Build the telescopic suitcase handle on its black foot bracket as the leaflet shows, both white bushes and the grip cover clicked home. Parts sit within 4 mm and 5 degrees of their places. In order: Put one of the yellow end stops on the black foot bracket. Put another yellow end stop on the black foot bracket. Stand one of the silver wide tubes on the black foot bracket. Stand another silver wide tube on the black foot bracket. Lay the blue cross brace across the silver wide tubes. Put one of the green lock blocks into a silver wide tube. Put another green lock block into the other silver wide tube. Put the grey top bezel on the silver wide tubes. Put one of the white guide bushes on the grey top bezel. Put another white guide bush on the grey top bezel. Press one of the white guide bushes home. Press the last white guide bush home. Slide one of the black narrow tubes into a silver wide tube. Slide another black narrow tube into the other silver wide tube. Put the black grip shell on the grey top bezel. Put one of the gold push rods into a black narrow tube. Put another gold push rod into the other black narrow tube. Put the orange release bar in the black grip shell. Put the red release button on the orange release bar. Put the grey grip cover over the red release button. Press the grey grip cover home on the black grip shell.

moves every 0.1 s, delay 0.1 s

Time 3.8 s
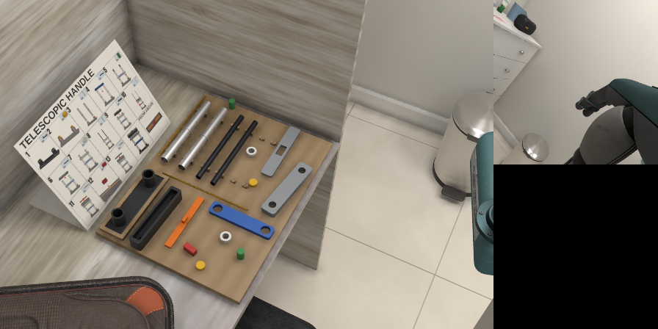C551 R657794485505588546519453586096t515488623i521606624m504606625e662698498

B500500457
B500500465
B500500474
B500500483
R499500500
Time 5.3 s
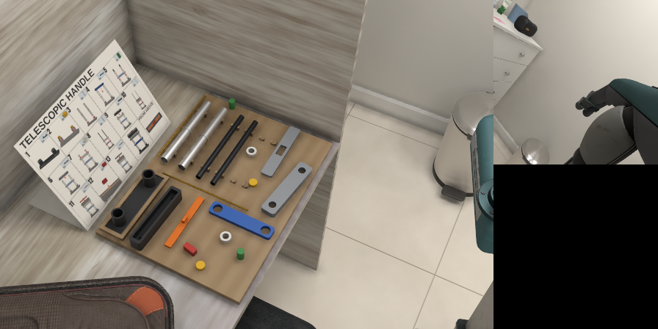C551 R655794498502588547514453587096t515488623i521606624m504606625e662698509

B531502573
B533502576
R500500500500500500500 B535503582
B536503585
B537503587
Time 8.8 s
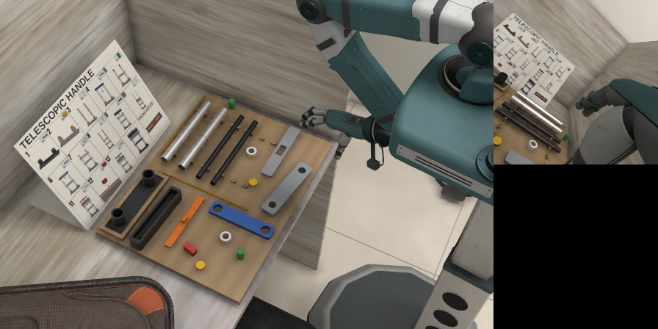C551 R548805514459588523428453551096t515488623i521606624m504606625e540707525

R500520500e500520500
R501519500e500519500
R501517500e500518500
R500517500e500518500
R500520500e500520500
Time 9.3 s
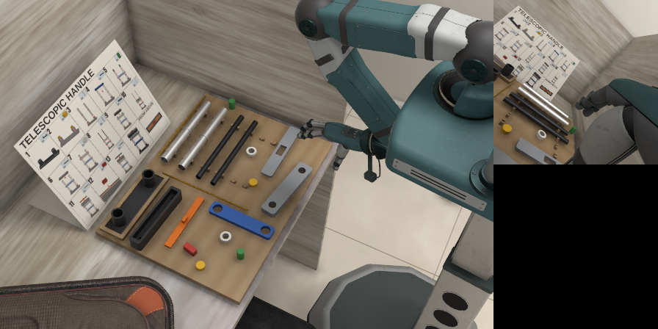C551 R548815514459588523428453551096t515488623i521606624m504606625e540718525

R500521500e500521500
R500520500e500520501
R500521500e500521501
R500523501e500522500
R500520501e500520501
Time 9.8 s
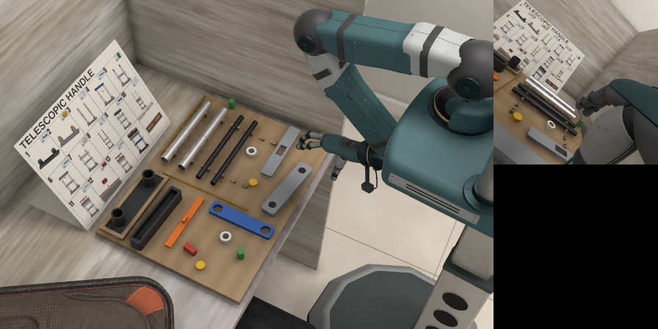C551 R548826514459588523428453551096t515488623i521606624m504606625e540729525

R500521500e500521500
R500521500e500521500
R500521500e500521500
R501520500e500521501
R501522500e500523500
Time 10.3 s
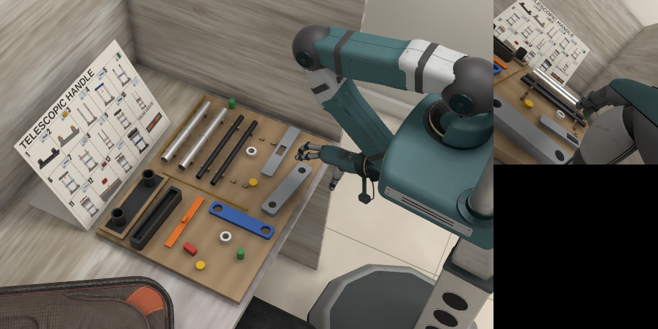C551 R548837514459588523428453551096t515488623i521606624m504606625e540739525

R500523500e500523500
R500522500e500522500
R500522500e500522500
R500520500e500520501
R500517501e500517501
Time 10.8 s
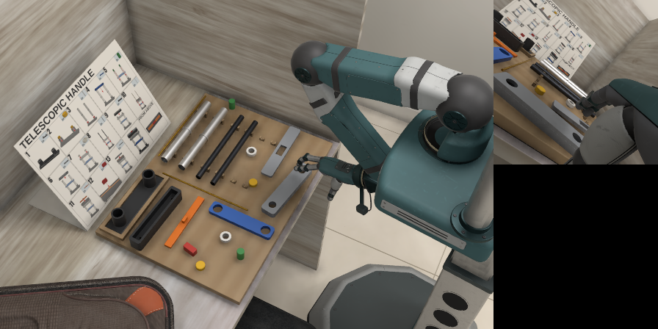C551 R548848514459588523428453551096t515488623i521606624m504606625e540751525

R500511501e499512501
R500506500
hold
hold
hold
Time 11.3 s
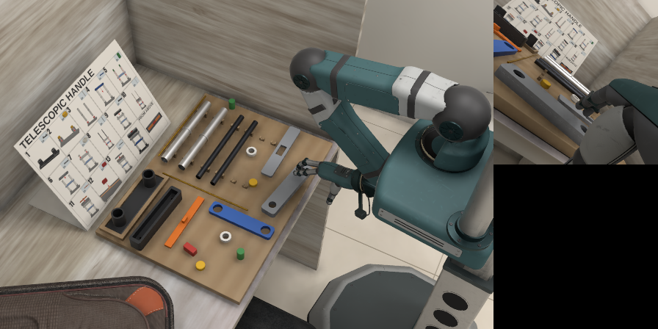C551 R548852514459588523428453551096t515488623i521606624m504606625e539756525

hold
R496499497499498499500t500506501i500494501m500493500
R491496493499496499500t500512501i500488501m500488500
R480491487498492498500i500486501m500488500
R471488480497488497500t500513500i500489500m500488500
R462484474496486495500t500512500i500489500m500488500
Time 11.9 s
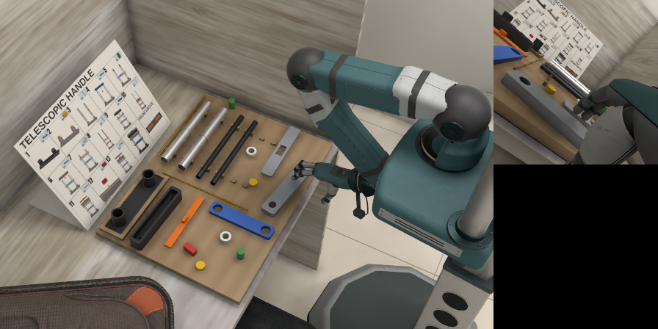C551 R544851512459589519424455547082t515498624i521594626m504596625e536752521

R458483469495485494500t500513500i500489500m500488500
R455482467496485494500t500513500i500489500m500488500
R454483466497485493500t500501500i500497500m500496500
R453486465498485491500t501511499i500493499m500497499
R453489464499485490500t500502500i500495500m500495500
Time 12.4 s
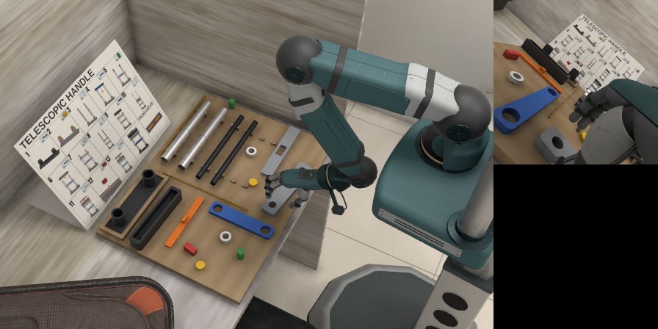C551 R523843496466594503410466529050t515514624i521579626m504579625e530724499

R453492463501486490500t500503500m500495500
R453495462501486490500t499501500m500496500
R454499461501487490500t501515497i500490498m500496499
R455503461501488490500t500502500i500499500m500499500
R455507461501489491500t501511498i500493498m500495499
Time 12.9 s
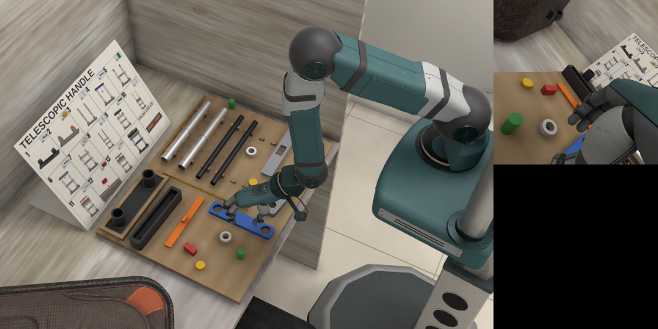C551 R500840478483598498402483505038t515521624i521572625m504574625e534705481

R456509461501490492500t499494502i500505501m500501501
R461509464501492493500
R466507469501493493500t499493501
R476505478501495495500m500501500
R485503486
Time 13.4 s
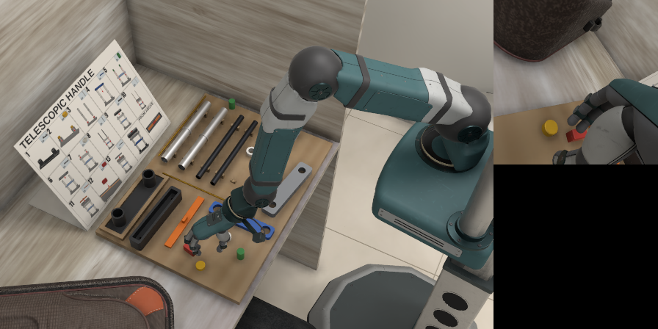C551 R479844460498600499401498489038t515521625i521573625m504574626e533708470

R493501493500499499500
hold
R500500499
hold
hold
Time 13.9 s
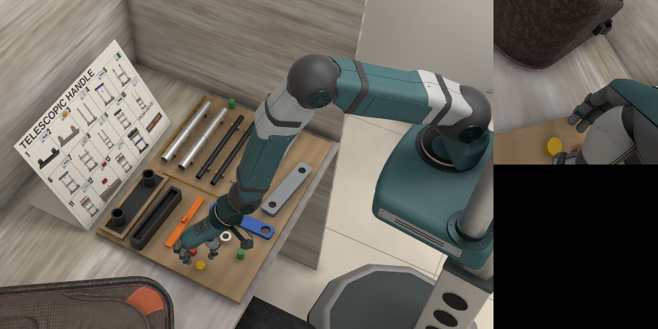C551 R475845456501600500401500486039t515520624i521574626m504574625e533709468

R500504500500500501500
R500509500
R500514499
R500515499
R501514499
R500511500
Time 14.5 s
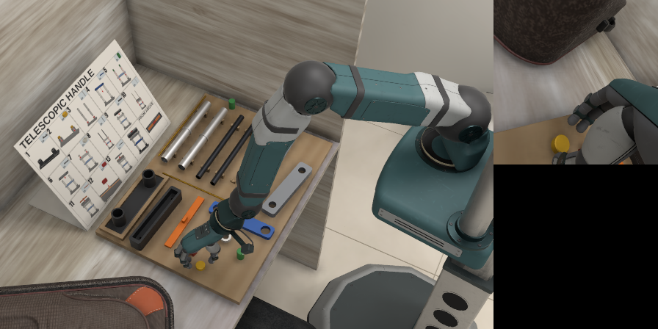C551 R475850456500600500401500486039t515520624i521574626m504574625e531714468

R501509500
R500505500
R500503500
hold
hold
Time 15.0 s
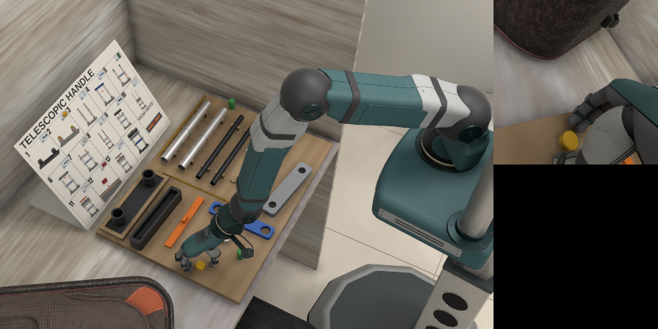C551 R475854456500600500401500486039t515520624i521574626m504574625e530717468

Rt500505500i500495500m500495500
hold
Rt500505500i500494500m500495500
Rt500504500i500494500m500495500
Rt500504500i500494500m500495500
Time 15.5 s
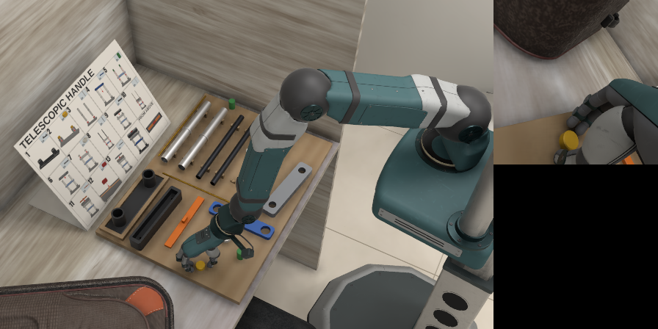C551 R475854456500600499401500486031t515524624i521569626m504569625e530717468

Rt500504500i500494500m500495500
Rt500504500i500493500m500495500
Rt500504500i500493500m500495500
Rt500504500i500493499m500495500
Rt500502499i500496498m500499499
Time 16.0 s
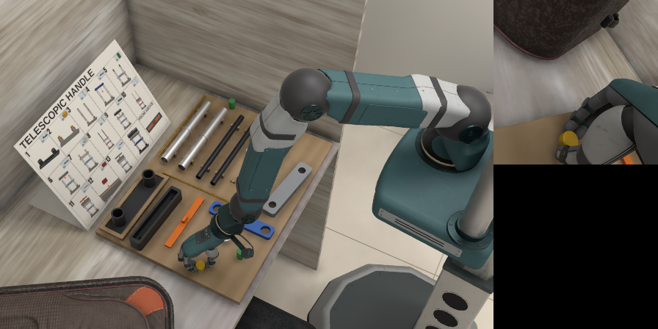C551 R475853456499600499401499486019t515528624i521562626m504562626e530717468

Rt501509497i500493497m500498498
Rt502515496i499491497m500497498
hold
Rt501511497i499493498
hold
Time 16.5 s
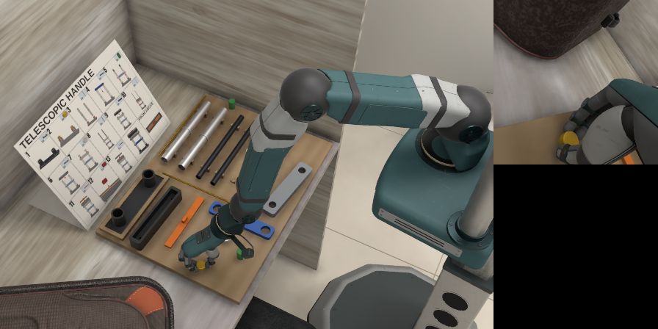C551 R475854456500600500401500486016t515530624i521560626m504561625e530717468

Ri499492497
hold
R500499500
R500497501
R499493501
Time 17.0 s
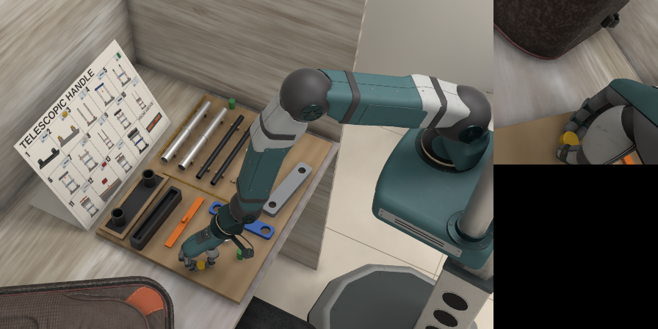C551 R475853456500600499401500486016t515529624i521560625m504561625e530717468

R495487500500499501500
R489481499
R479476500501499502500
R470475502501500502500
R463476509500502502500
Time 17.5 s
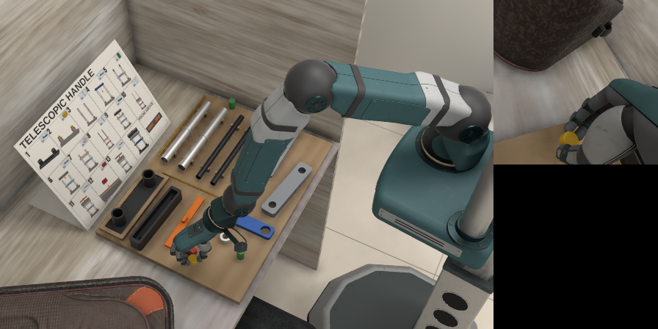C551 R469845456497600501401498485016t515529624i521560625m504561625e532712468

R461480517500504501500
R461484527500506500500
R462488534500507498500
R462491538499508498500
R462494539499508498500
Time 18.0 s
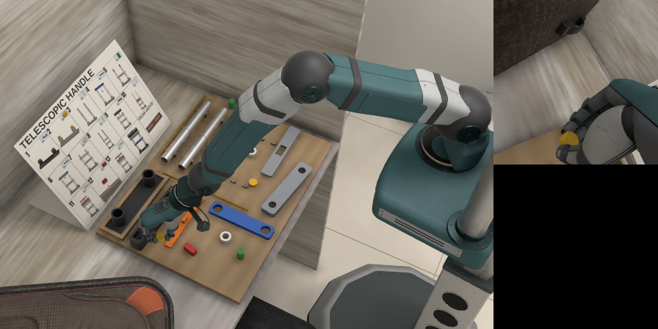C551 R449836467499600501400499494016t515529624i521560625m504561625e531712474

R461498539499508499500t501512497
R462502538499507500500t501514496i500491497
R465504535500506500500t501515496i500490497m500496499
R470505531500505501500
R478504522500503501500
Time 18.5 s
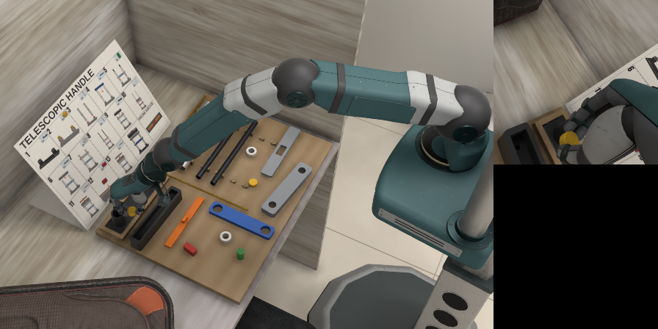C551 R431836486501600499400501507016t515530624i521560626m504561625e527725483

R487503514500502501500m501495498
R494501507t501512497i499492497
Rt501509498i499493498m501496498
hold
R500499500
